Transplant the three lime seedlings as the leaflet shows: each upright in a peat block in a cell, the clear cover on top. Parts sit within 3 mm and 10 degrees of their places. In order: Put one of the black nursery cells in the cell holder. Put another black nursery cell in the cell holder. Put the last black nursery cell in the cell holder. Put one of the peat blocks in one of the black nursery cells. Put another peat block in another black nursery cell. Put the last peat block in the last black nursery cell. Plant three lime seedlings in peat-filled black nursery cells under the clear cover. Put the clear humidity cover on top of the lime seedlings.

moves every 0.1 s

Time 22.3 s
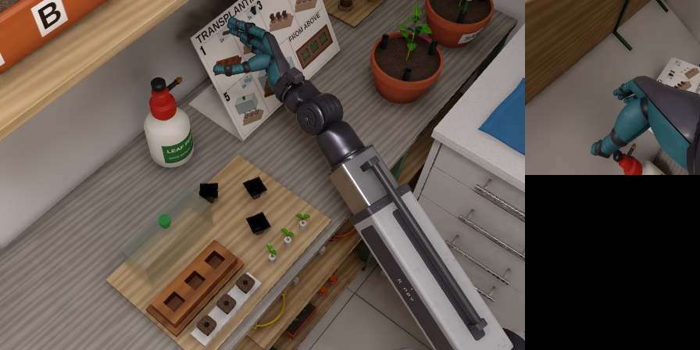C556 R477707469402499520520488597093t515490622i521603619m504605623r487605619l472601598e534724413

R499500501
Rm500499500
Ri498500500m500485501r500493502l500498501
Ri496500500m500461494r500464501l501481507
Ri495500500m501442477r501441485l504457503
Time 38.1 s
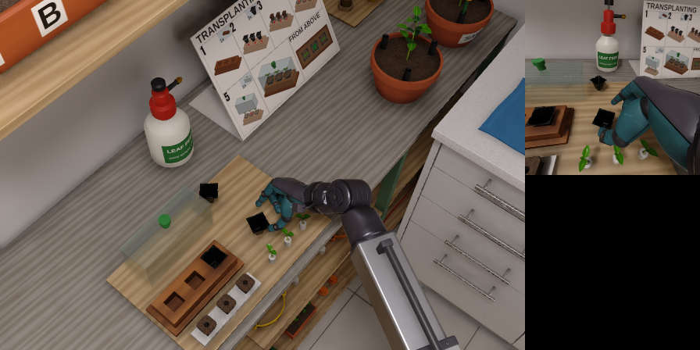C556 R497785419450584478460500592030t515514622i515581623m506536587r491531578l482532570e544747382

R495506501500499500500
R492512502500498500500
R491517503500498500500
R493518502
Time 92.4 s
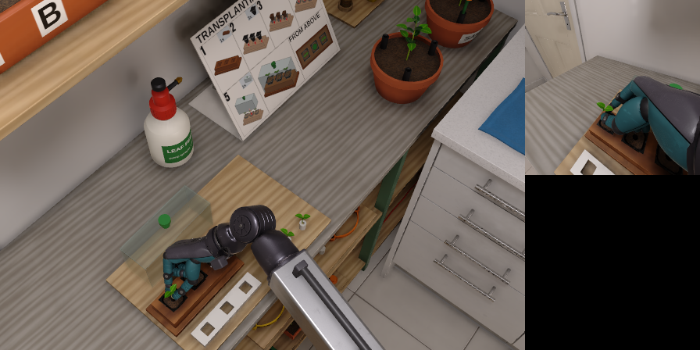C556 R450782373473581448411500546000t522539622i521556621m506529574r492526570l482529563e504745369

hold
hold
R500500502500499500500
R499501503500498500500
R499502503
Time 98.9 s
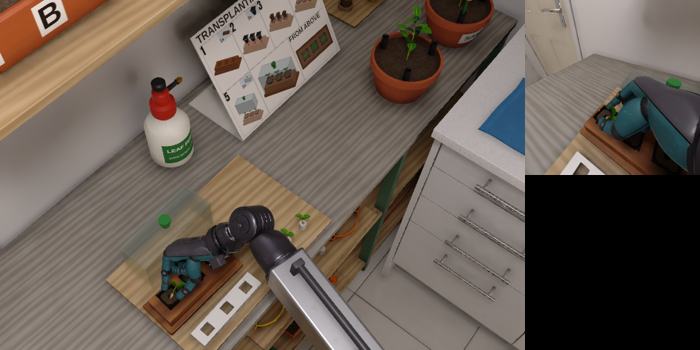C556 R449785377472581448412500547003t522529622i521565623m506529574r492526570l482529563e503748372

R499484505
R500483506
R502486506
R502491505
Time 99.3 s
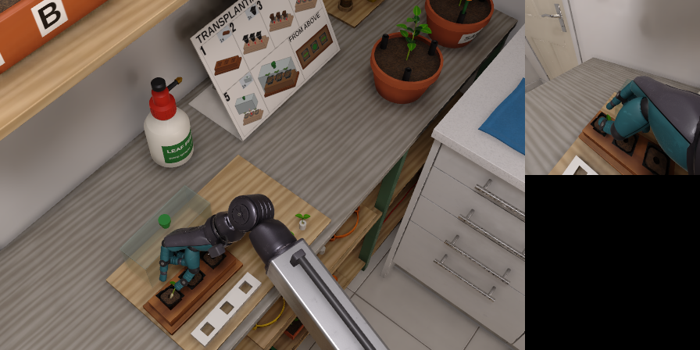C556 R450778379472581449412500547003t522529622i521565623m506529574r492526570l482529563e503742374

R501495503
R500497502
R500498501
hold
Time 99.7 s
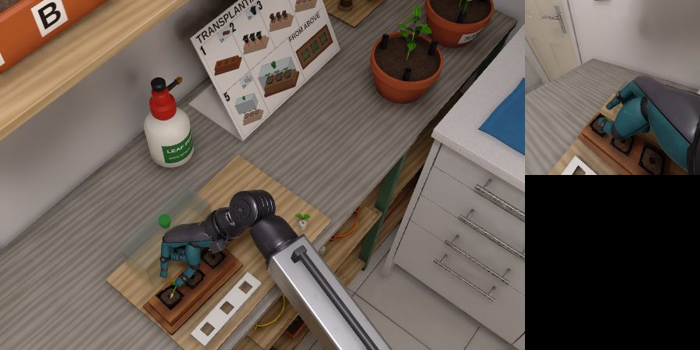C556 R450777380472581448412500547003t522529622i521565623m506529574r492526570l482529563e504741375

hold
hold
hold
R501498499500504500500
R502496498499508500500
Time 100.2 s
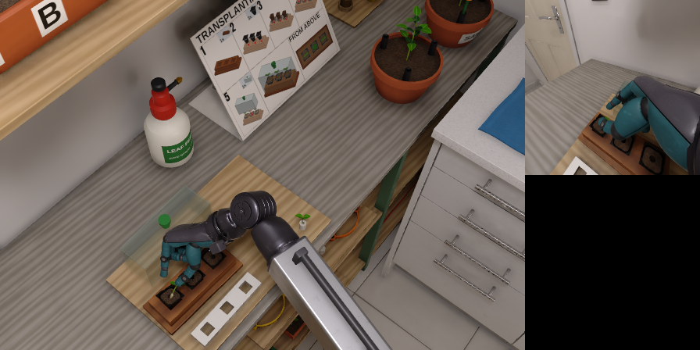C556 R450776379470581449414500551003t522529622i521565623m506529574r492526570l482529563e504741374

R503497496499513501500
R503499495500516501500
R504500494500518501500
R504501494500518501500
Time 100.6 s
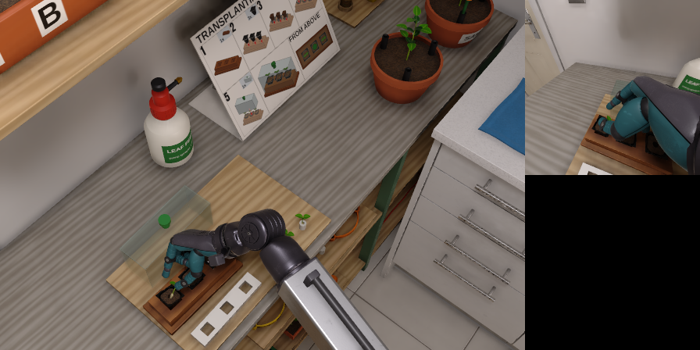C556 R451775377458580457428499569003t522529622i521565623m506529574r492526570l482529563e508741364

R504502494500518501500
R503502495500519501500
R503502494500519501500
R503502494500518501500
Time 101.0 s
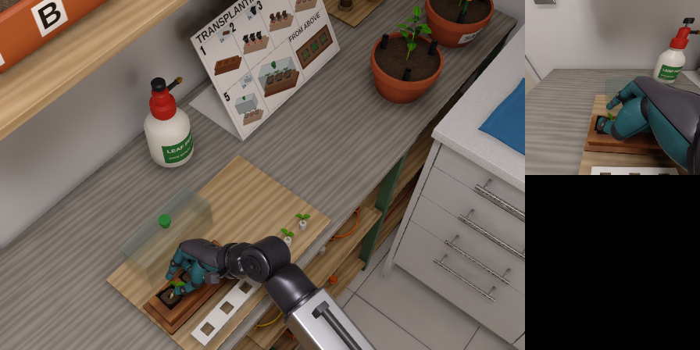C556 R453776375447579470449498586003t522529622i521565623m506529574r492526570l482529563e511742350

R503502494500518501500
R502501494500518501500
R502501494500518501500
R502502493501518501500
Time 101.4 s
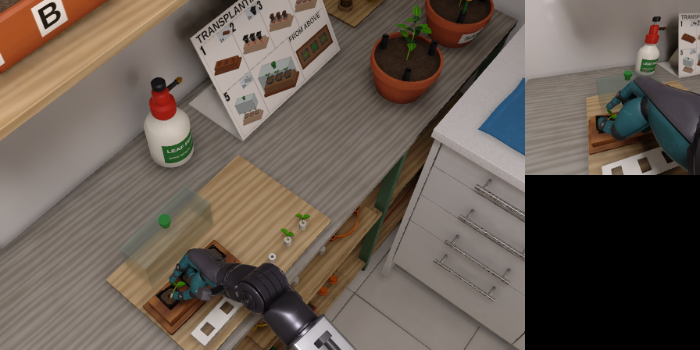C556 R453776373439578485473498596003t522529622i521565623m506529574r492526570l482529563e511743338

R502502494501519501500
R502502493501519501500
R502502493500519501500
R501502494500518500500
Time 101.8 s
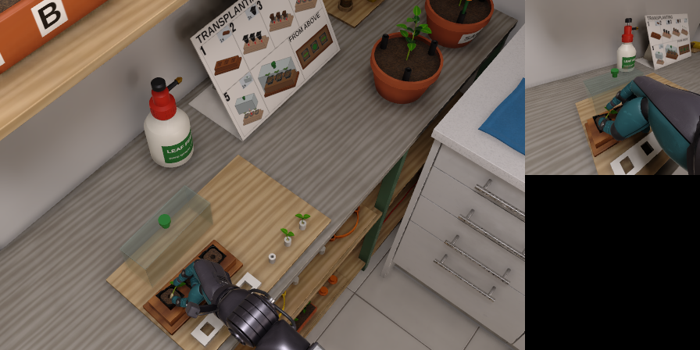C556 R454777371436577503500497600003t522529622i521565623m506529574r492526570l482529563e508745326

R501502494501518500500
R501502494501519500500
R501502494501519501500
R500502494501519501500
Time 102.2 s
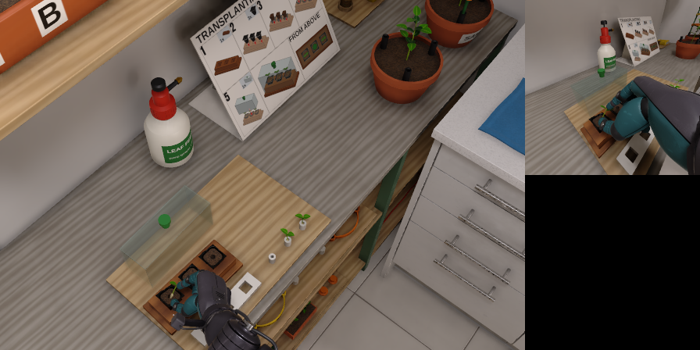C556 R455777369438576521527495596003t522529622i521565623m506529574r492526570l482529563e502746317

R500502494501519500500
R500502494500518500500
R500502494500518500500
R500503495501518500500
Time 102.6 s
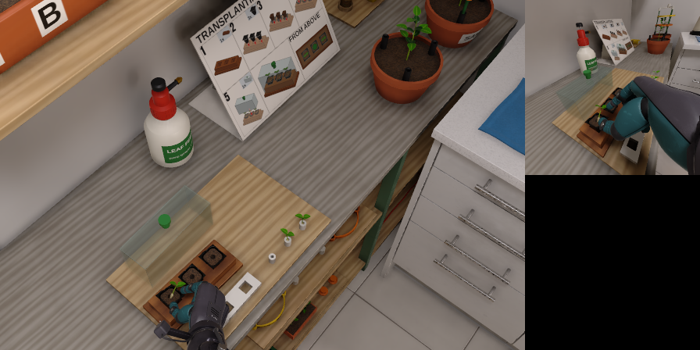C556 R455778366445575537551495586003t522529622i521565623m506529574r492526570l482529563e493747310

R500505495501518500500
R500508495501516500500
R499509497500510500500
R499508499500505500500
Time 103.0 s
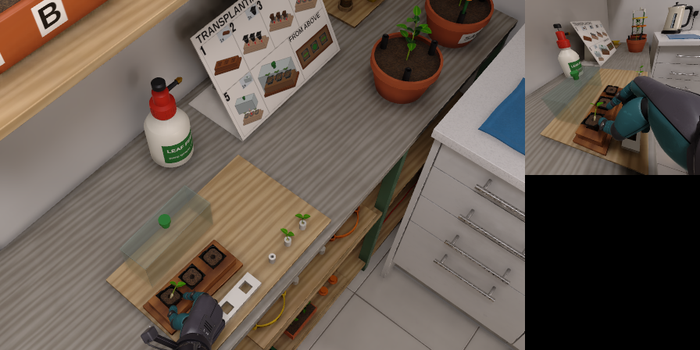C556 R456781365453574548566494575003t522529622i521565623m506529574r492526570l482529563e485750307

R500506501500503499500
hold
R500502501
hold
hold
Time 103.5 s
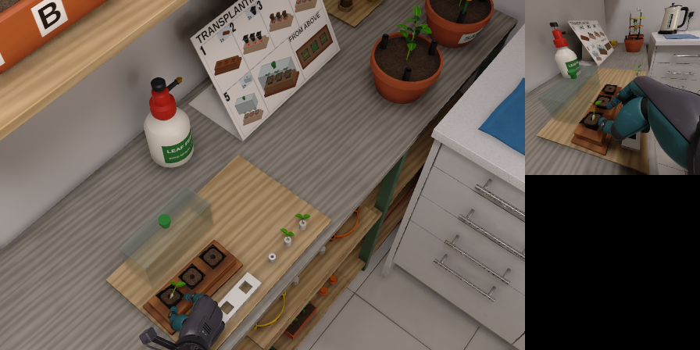C556 R456782365454574549567493574003t522529622i521565623m506529574r492526570l482529563e484751307

hold
hold
R496506505
R493511510
R492512512
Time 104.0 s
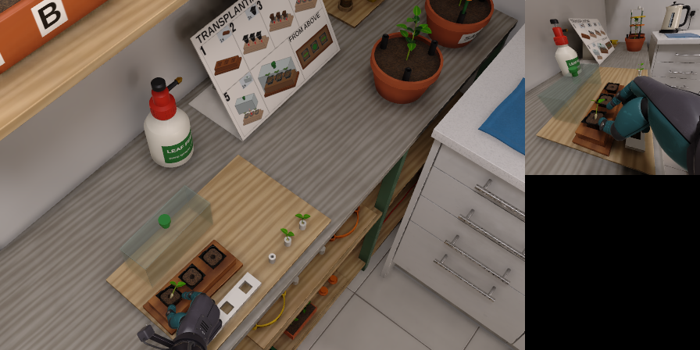C556 R454785367454574549567493574003t522529622i521565623m506529574r492526570l482529563e482753308

R493509511
R495507507
R497506503
R499505501
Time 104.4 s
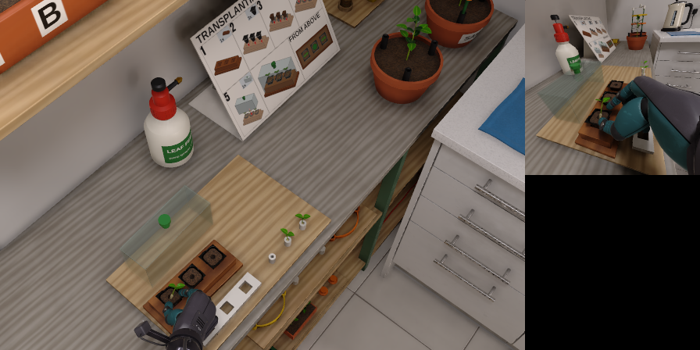C556 R452788370454574549567493573003t522529622i521565623m506529574r492526570l482529563e480756311

R500504500
R500503499
R500503499
R500504499
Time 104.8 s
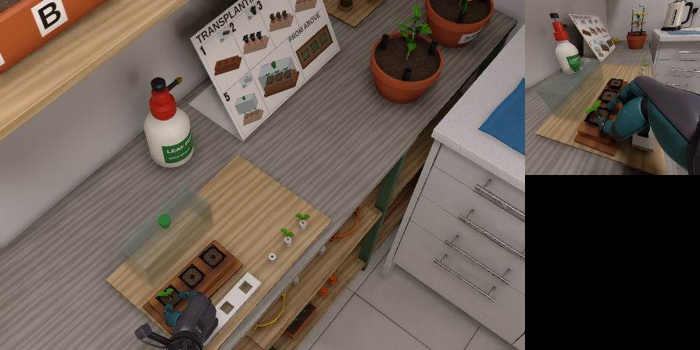C556 R452789369454574549567493574003t523529622i521565623m506529574r492526570l482529563e480757310

R500504499
R500503500t498499501
Rt495498501
R500503501t493497502
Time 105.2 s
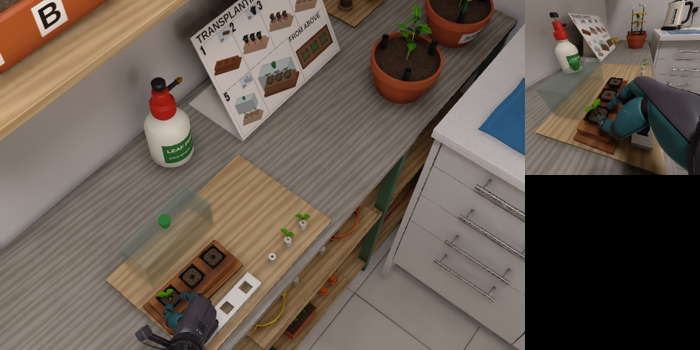C556 R452790369454574549567494574001t525530622i521565623m506529574r492526570l482529563e480757310

Rt490495501
Rt488494501
R500503501t487492501
Rt492495500
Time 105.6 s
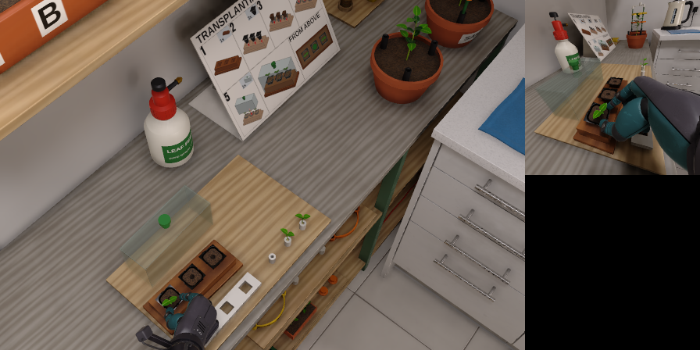C556 R452790368454574549567494574006t516526623i521565623m506529574r492526570l482529563e481758310

Rt497497500i500502500
Rt506503499i500504500
Rt510507499i500507500
Rt510512498i500505500
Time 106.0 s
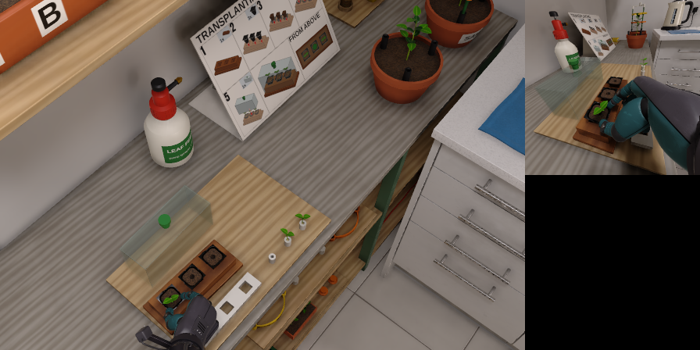C556 R452790368454574549567493574006t521528622i521569623m506529574r492526570l482529563e480758310

Rt506505500i500501500
Rt502503500i500496500
Rt500501500i500495500
Rt498500499
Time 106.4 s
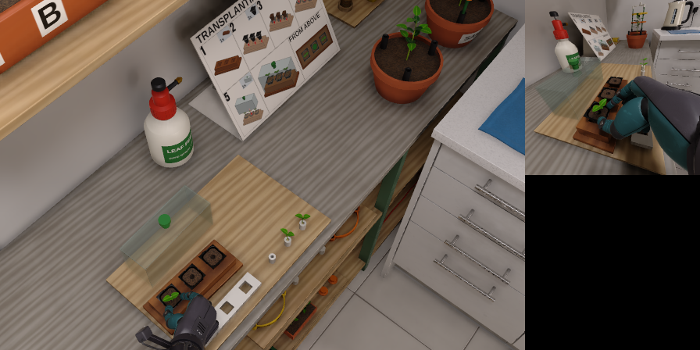C556 R452790368454574549567493574004t524529623i521567623m506529574r492526570l482529563e480758310

R500497501t496500499
R501493499t495501498
R505489495
R509487492t500500501
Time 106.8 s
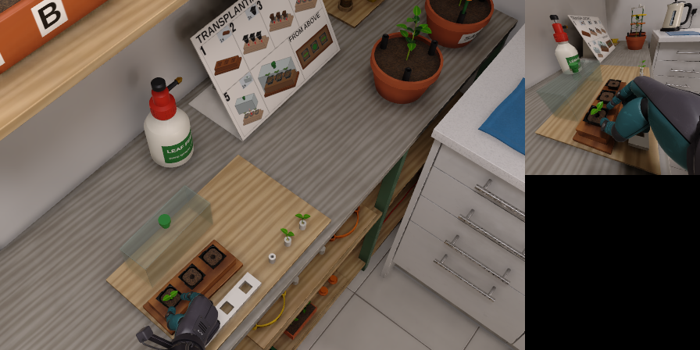C556 R454787367454574549567493574002t519530621i521565623m506529574r492526570l482529563e481756309

R509489492t502499501
R506493494t503499501
R503496497
R501498499
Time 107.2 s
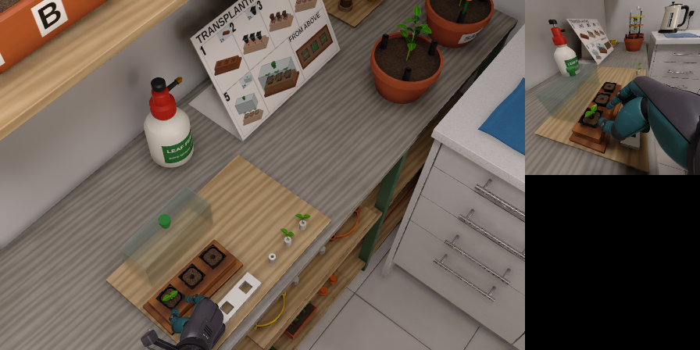C556 R456784364454574549567493574003t522529622i521565623m506529574r492526570l482529563e484753306

R500499500
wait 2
R501500501
hold
R500500501
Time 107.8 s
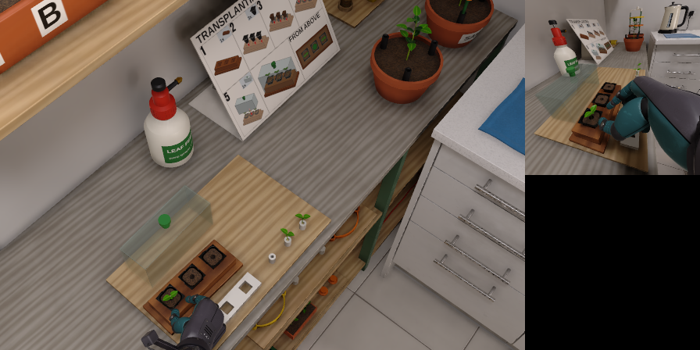C556 R456784364454574549567493574003t522529622i521565623m506529574r492526570l482529563e485752306

hold
hold
R497502504498500500500t493497500i497501500m500504508r499503506l500504507
R493504508t493494500i495507500m500507513
R491504510497500500500t494491500i496510500l500503506
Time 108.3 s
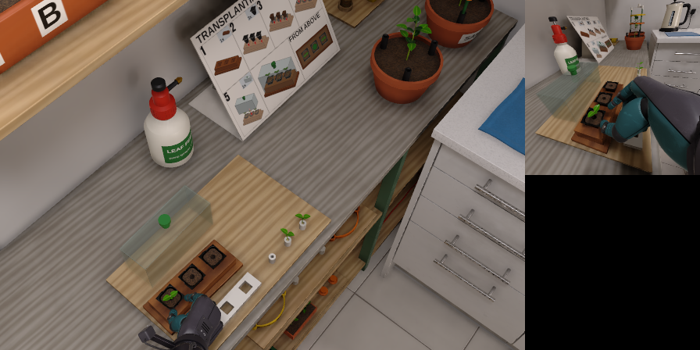C556 R454785366454575547567495574011t516525622i518569623m506533583r491529576l482531568e483752308

R491504510497500500500t498490500i496512500m500504506r500501501
R491504510497500501500r500501501l501501502
R491504510497500501500r500501501
R492504509497500500500r500501501
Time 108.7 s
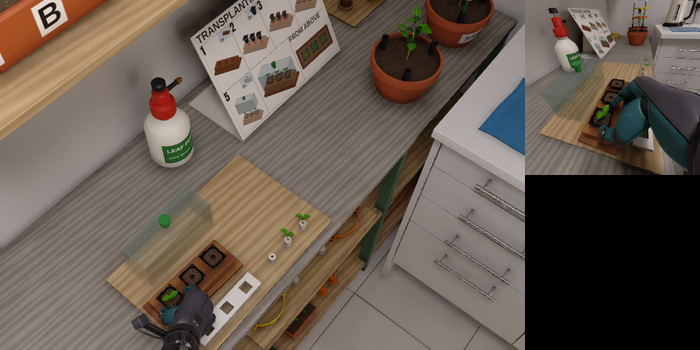C556 R451786370454577544568499574025t515517622i515578623m506536587r491530578l482532570e479752313

R494503507r500501500
R497502504499499500500r500501500
hold
R500500501
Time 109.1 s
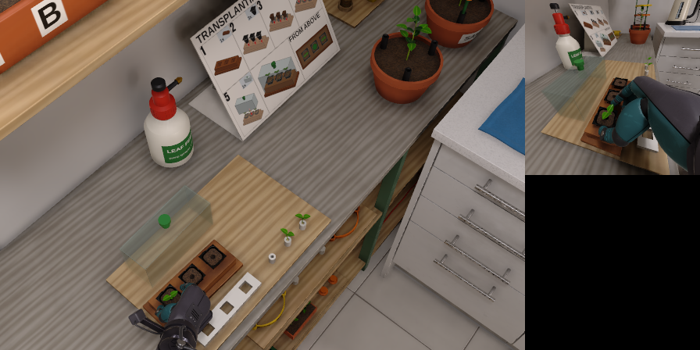C556 R449787371453578542567500574026t515517622i515579623m506536587r491531578l482532570e478752315

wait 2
R497504504
R495508506
R496510505
R499508503
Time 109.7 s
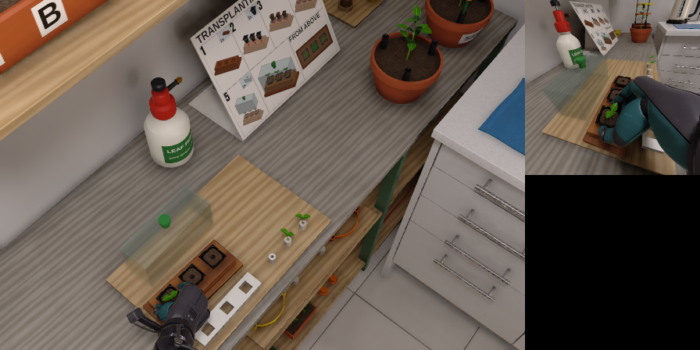C556 R448790373453578542567500574026t515517622i515579623m506536587r491532578l482532570e476754316

R500505501
hold
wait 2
Rt500503500
Rt500504500i500497500
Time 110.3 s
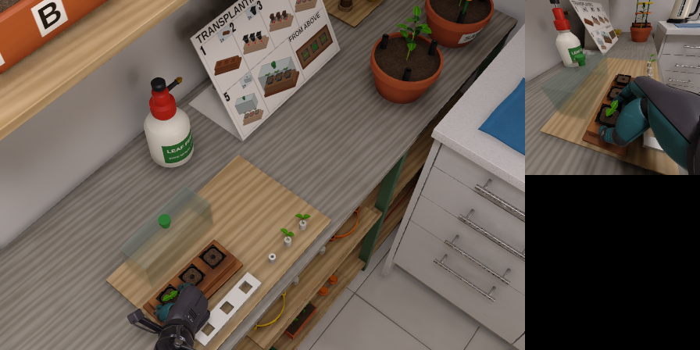C556 R448791373453578542567500574024t515518622i515579623m506536587r491532578l482532570e476755316

Ri500494500
Rt500504500i500493500
Rt500504500
hold
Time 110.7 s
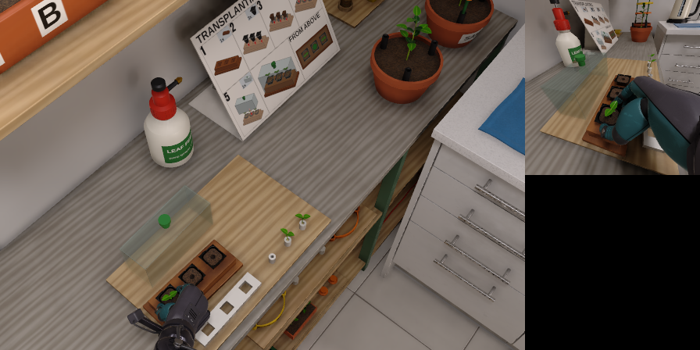C556 R448791373453578542567500574018t515521622i515573623m506536587r491532578l482532570e476755316

R500499501t500503499i501492499m500500499r500499498l500500499
R500498501i501491499m500499496r500499496l501499497
R500497501t500502499i500493499m501498496l501499496
R500495501t500505499m501498496r500499496
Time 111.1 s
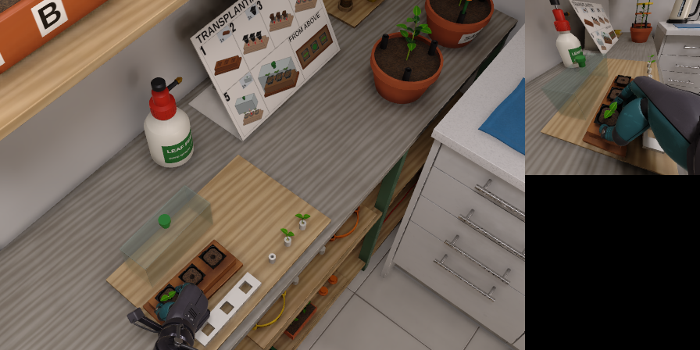C556 R448790373453578542567500574018t515520622i515570623m506535583r492531575l482532567e476755316

R500495500t501507499i501495500m500498496r500499496l501500497
R500497500i501495500m500499496r500499496l501500497
R500498501m500499496r500499496l501500497
Rt500505499m500499497r500499496
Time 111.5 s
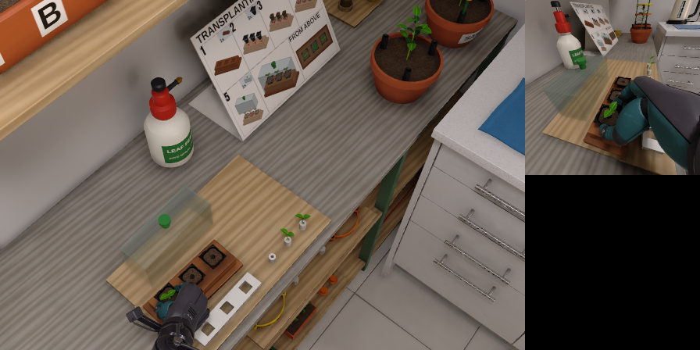C556 R448789373453578542567500574017t515520622i515570623m507533579r492530572l482531564e476753316

Rt500503499i500496499m500500498r500500497
Ri500497499m500501500r500500499l501500501
Rt500503500i500498500m500501502r500501501l501500502
Rt500502500m500501503r500501502l500500503
Rm500501504r500501502l500500504
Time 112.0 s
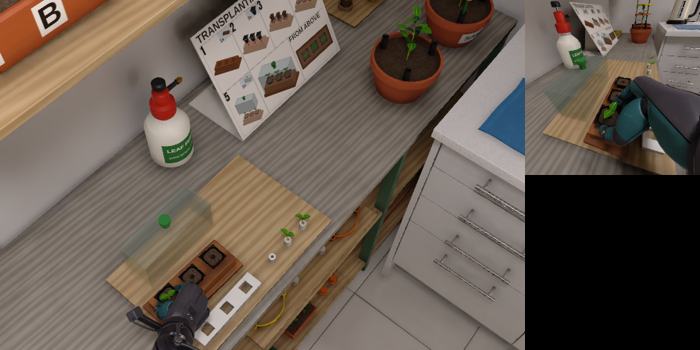C556 R448789373453578542567500574018t515519622i515570623m507534579r492530572l483531564e476753317

Ri500499500r499500502
Rm500501503r499500502l500501503
R500500501499501499500
R500500502497501497500m500500502r500500501
R500501503495501496500l501501502
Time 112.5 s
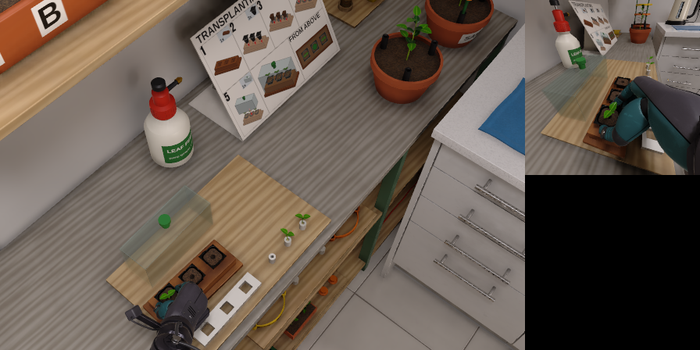C556 R448789373455579542568500574019t515519622i515570623m507535583r491530575l482532567e475753317

R500501503495502496500m500500501r500500501
R500502502497502496500t500502500
R500504501
R500506501
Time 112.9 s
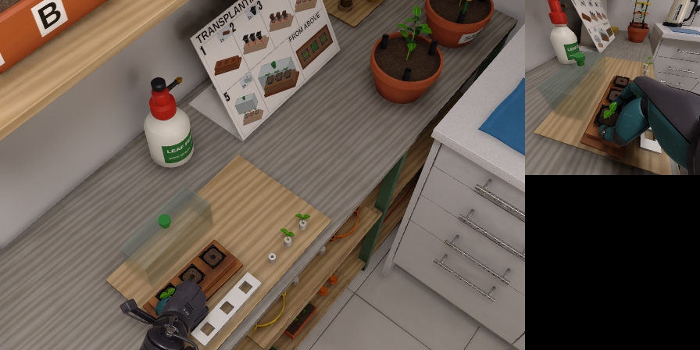C556 R448790374460583539569500572019t515518622i515570623m507535584r491531577l482532568e472752319

R500505501m500501501
R500503501
hold
hold
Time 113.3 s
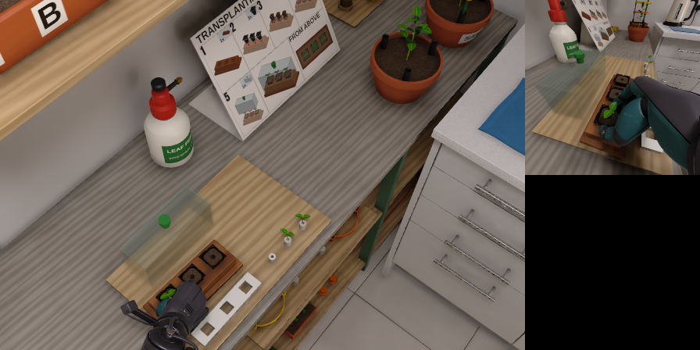C556 R448791374460583539569500572019t515518623i515570623m507536585r491531577l482532568e472753319

Rt500501500i500499500
hold
Rt500499500i500501500
hold
Rt500499500i500501500
Rt500498500i500502500
Rt500496500i500504500
Ri500506500r500500501l500500501
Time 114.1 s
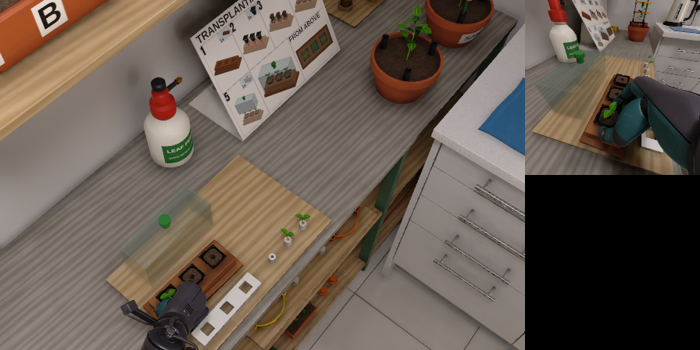C556 R448791374460583539569500572024t515515623i515573623m507536585r491531577l482532568e472753319

Rt500499500i500506500m500500501
Rt500501500i500503500r500501501l500500502
Rt500503500
hold
hold
Rm500500501
Rt500501500
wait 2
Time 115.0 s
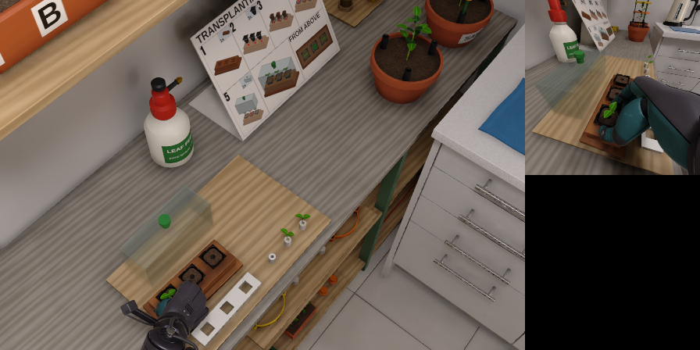C556 R448791374460583539569500572024t515518623i515577623m507536587r491532578l482532570e472753319

hold
hold
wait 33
R498500499
R497499497
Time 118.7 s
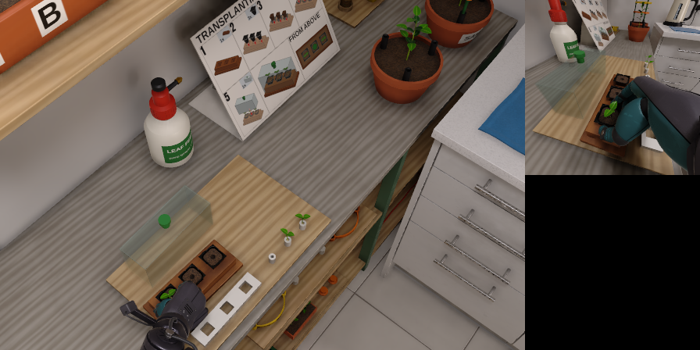C556 R448791373460583539569500572024t515518623i515577623m507536587r491532578l482532570e472753319

R499495496
R502490496
R505488493501499502500
R507488488502498503500
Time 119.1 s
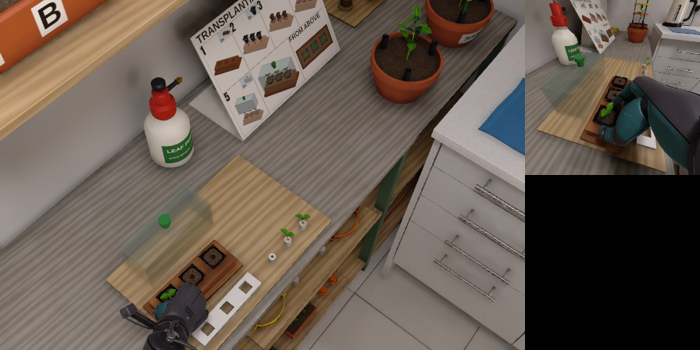C556 R449787370458582539568500573024t515518623i515577623m507536587r491532578l482532570e473750317

R508489486503498503500
R506490486503499503500
R499491491502499503500
R493494496
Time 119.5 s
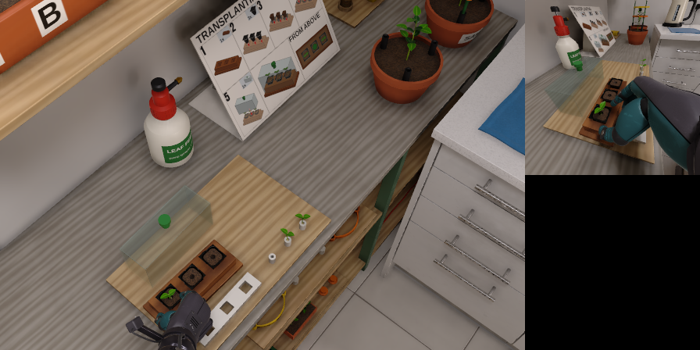C556 R450783365454579541567500574024t515518623i515577623m507536587r491532578l482532570e478748310

R492497501
R495499502
R497500503
R497500503
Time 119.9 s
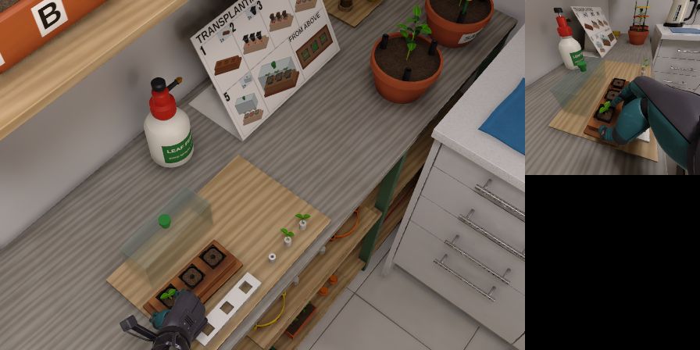C556 R447782366454579541567500574024t515518623i515577623m507536587r491532578l482532570e476747311

R498500503
R499500502
hold
hold
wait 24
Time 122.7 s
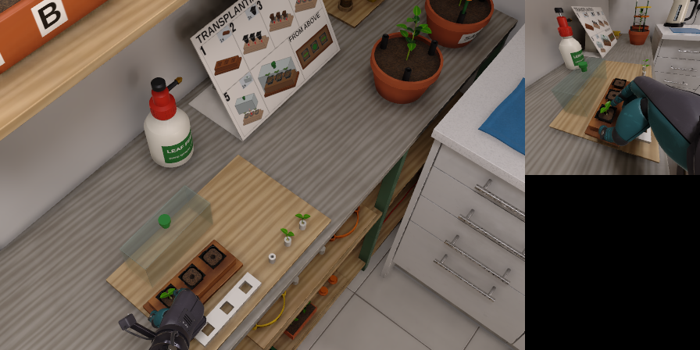C556 R447782366454579541567500574024t515518623i515577623m507536587r491532578l482532570e475747311

R498500502
R497500503
R498501503
R499501503
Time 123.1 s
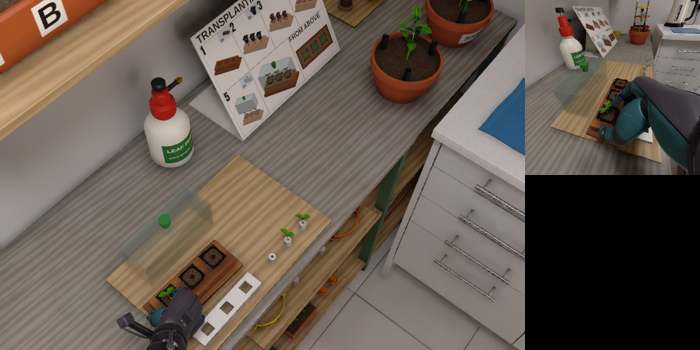C556 R446782367454579541567500574024t515518623i515577623m507536587r491532578l482532570e474747312

R499500502
hold
hold
hold
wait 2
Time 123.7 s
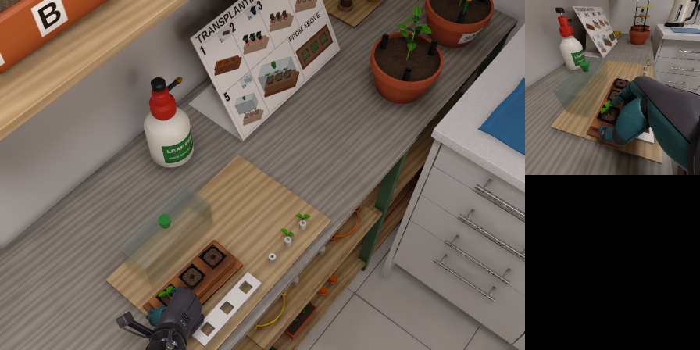C556 R446782367454579541567500574024t515518623i515577623m507536587r491532578l482532570e474747312

hold
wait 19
R499500502
R499500503
R499500503
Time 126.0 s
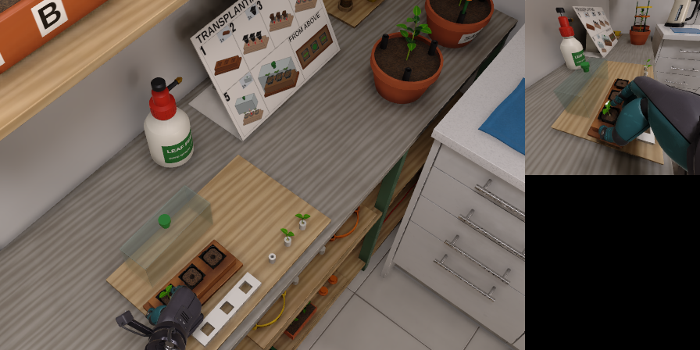C556 R446782368454579541567500574024t515518623i515577623m507536587r491532578l482532570e474747313

R499500502
R499500502
R499500502
hold
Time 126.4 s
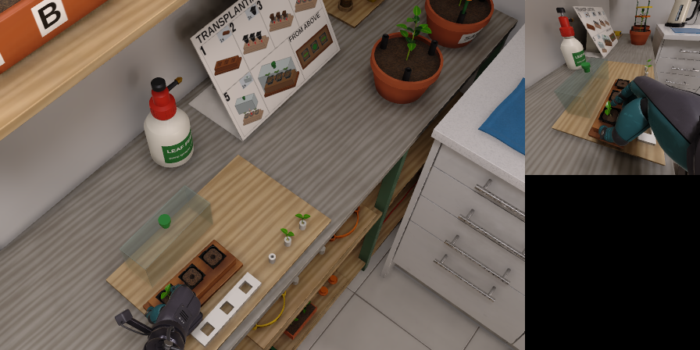C556 R445782368454579541567500574024t515518623i515577623m507536587r491532578l482532570e473747313

hold
hold
hold
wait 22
R504501496
